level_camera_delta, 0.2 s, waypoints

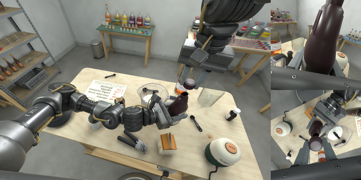R 170 259 258, -1 100 0, -91 0 42, 32. L 188 428 263, 95 17 28, 28 0 -96, 52. Base. Head 5 49. Camera 694, 0 75 66, 100 0 0

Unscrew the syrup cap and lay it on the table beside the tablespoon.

R500500499500500500492 L496499498500501500495 B500500500
